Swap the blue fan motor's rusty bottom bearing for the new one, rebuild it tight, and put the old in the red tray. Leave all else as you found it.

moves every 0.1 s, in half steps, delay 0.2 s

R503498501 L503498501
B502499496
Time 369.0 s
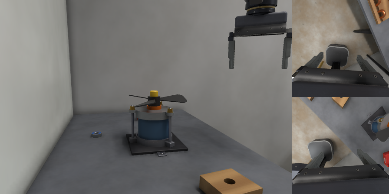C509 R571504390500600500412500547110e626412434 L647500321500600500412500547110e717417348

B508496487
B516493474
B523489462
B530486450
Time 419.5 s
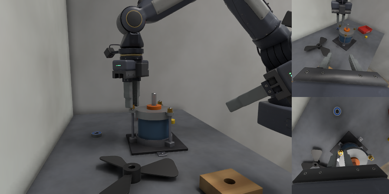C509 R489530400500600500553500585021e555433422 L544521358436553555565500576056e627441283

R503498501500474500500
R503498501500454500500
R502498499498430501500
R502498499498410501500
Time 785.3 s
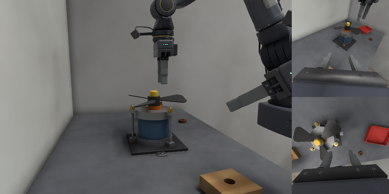C509 R514515429500600500494500600052e581415444 L544521357435553555565500576056e627441283

R537500593502514499500
R538500595500514500500
R538502595500516500500
R540508594502516499500
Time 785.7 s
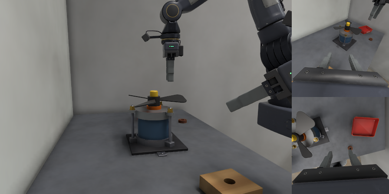C509 R523515449500600500504500600052e589414452 L544521357435553555565500576056e627441283

R534528581502516499500
R529554570500518500500
R520578544500518500500
R510592522500516500500
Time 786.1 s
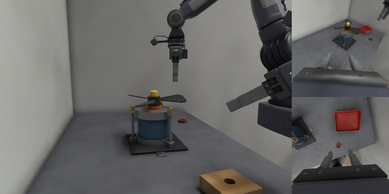C509 R530520469500600500517500599052e589414455 L544521357435553555565500576056e627441283

R505592506500514500500
R503586501503512501500
R502562499501508502500
R502544499500506500500
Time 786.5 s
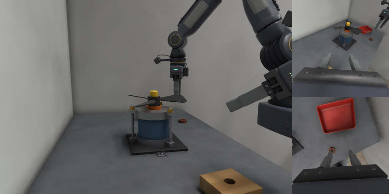C509 R532540473501600500529500596052e574420453 L544521357435553555565500576056e627441283

R502532499500506500500
R502524499
R503512501501502502500
hold
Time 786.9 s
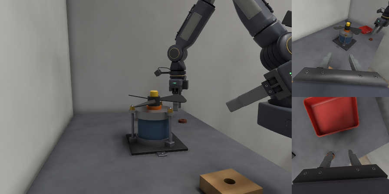C509 R532550473501600500533500594052e568425453 L544521357435553555565500576056e627441283

hold
hold
hold
R506500475
R514502452
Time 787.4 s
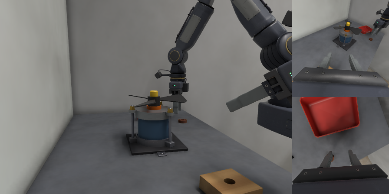C509 R532551473500600500533500594052e567425453 L544521357435553555565500576056e627441283

R517502451
R514500459
R511500466
R508500474
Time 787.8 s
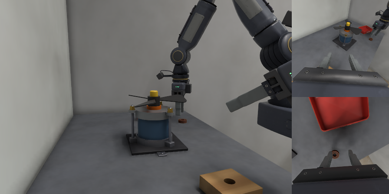C509 R534551465500600500533500594052e568423449 L544521357435553555565500576056e627441283

R507500486
hold
hold
hold
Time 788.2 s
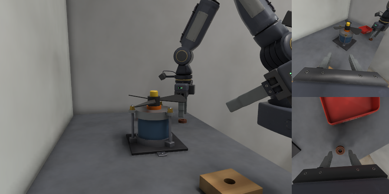C509 R535552460500600500533500594052e568423447 L544521357435553555565500576056e627441283

R501510502
R501522502
R500524500
R502516499
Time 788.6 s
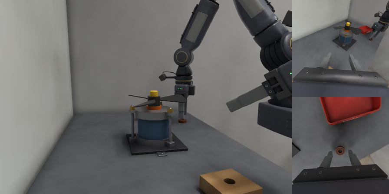C509 R535554460500600500533500594052e566424448 L544521357435553555565500576056e627441283

R502514499
R502512499
R502508499
hold
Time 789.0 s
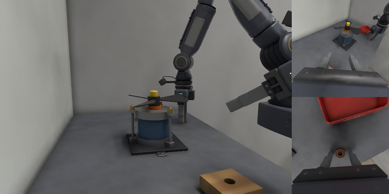C509 R535558460500600500533500594052e563427448 L544521357435553555565500576056e627441283

R503498501
hold
R503498501500500500460
R502498499500500500460
R500498500500500500460
hold
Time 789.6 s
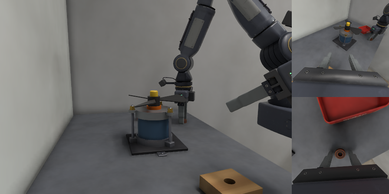C509 R536558460500600500533500594052e563427448 L544521357435553555565500576056e627441283

hold
R502500499500500500460
R502500499500500500490
R502500499500500500490
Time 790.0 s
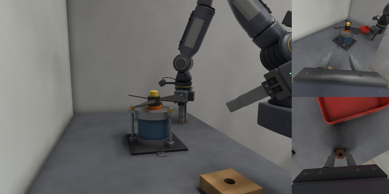C509 R535558460500600500533500594032e563427448 L544521357435553555565500576056e627441283

R502500499500500500490
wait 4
R502474499
R501448502
R495428504498504501500
R483422512500508500500
R457444530500508500500
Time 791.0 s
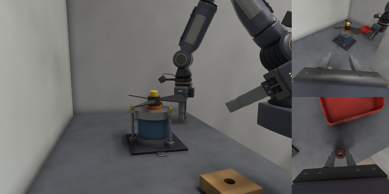C509 R535551460500600500534500594032e571421448 L544521357435553555565500576056e627441283

R433476546500508500500
R421496553500508500500
R421500553500508500500e443540499
R428500550500508500500
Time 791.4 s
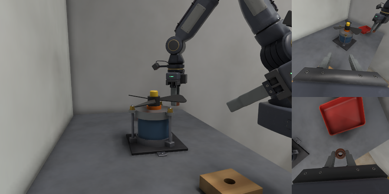C509 R524541467500600500540500592032e568423449 L544521357435553555565500576056e627441283

R436498542501506502500
R453498532501504502500
R470498520501504502500
R478502514
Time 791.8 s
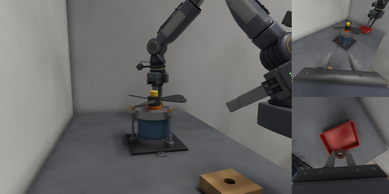C509 R508541478500600500544500590032e559431449 L544521357435553555565500576056e627441283

R485504511
hold
hold
hold
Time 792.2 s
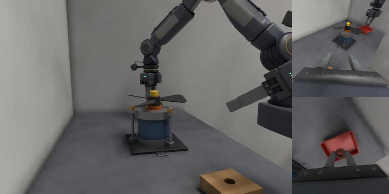C509 R503542481500600500546500589032e556434450 L544521357435553555565500576056e627441283

R502498499500502500500
R500502500
R500518500
R501538502
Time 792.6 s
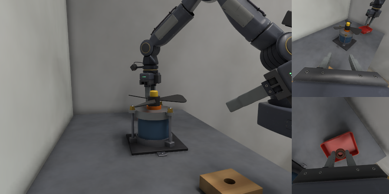C509 R503542481500600500546500589032e556434450 L544521357435553555565500576056e627441283

R501548502
R500546500
R502536499
R504526498
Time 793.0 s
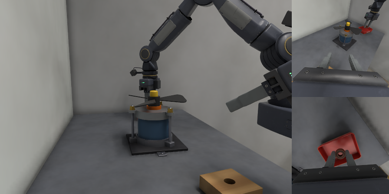C509 R503551481500600500546500589032e551439451 L544521357435553555565500576056e627441283

R502516499
R502512499
hold
hold
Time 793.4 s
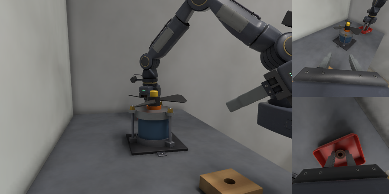C509 R503557481500600500546500589032e549442452 L544521357435553555565500576056e627441283

R502498499500500500514
hold
hold
hold
hold
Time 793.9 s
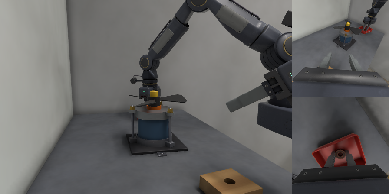C509 R503557481500600500546500589042e549442452 L544521357435553555565500576056e627441283

hold
R502472499
R502444499
R504424500
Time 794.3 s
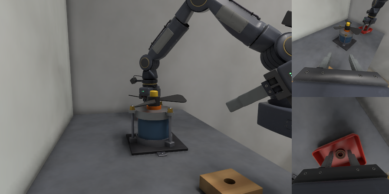C509 R503555481500600500546500589046e550441452 L544521357435553555565500576056e627441283

R503414501
R502410499
R502416499
R503436501
